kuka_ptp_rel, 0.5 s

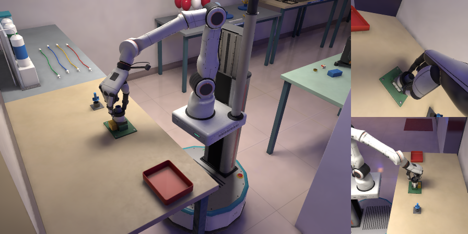R joints 25 -11 124 22 49 -73, 514 -103 103, 0 0 -100, 97 24 0, 32, tips 21 31 176, 22 104 178, 9 64 89, -14 61 79, -31 59 72. Torso joints 404. Base. Camera 1058 938 866, -54 -62 -57, -76 65 1

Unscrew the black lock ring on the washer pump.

PTP_REL {A1 3.88, A2 11.44, A3 -11.86, A4 -3.38, A5 26.46, A6 -41.46}
GRIP(16.8)
